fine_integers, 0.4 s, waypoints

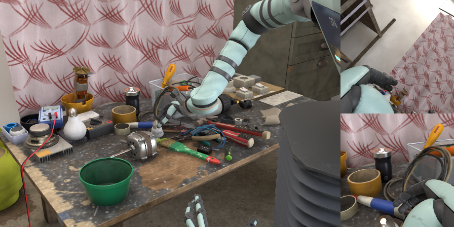R 565 -468 55, 72 9 -68, 13 -99 0, 49, tips 12 8 104, 17 70 105, 3 70 105. L 360 121 163, -14 -98 12, -96 10 -27, 81, tips 13 10 103, 18 -89 104, 3 -89 105. Camera 384 619 550, 12 -91 -39, -99 -13 0
56530,-46793,5543,-28303,-1894,-12287,4916,1220,830,10444,1746,7029,10530,316,6985,10536,36020,12139,16339,8789,-13440,13698,8060,1268,1026,10333,1783,-8897,10429,341,-8945,10527

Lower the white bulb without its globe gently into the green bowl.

57281,-46653,4335,-28316,-1886,-12290,4946,1229,807,10443,1742,7047,10530,319,6999,10537,36018,12114,16340,8784,-13426,13702,8060,1267,1024,10334,1784,-8896,10429,340,-8945,10527
